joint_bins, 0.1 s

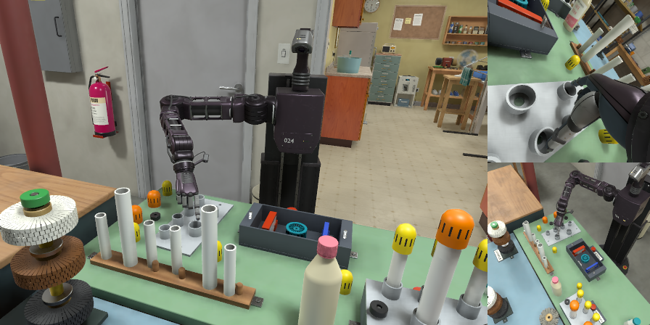R joints 68 90 -83 117 79 -40 7, 419 -333 939, 0 0 -100, 92 39 0, 74, tips 12 -18 100, 19 100 99, 5 37 62, -8 34 55, -18 32 50. Torso joints 676. Base. Camera 1281 -122 1451, -93 -6 -37, -8 100 3

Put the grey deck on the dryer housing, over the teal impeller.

127 128 128 127 129 129 127 233 128 128 128 128 128 128 128 128 128 128 128 128 128 128 128 128 128 128 128
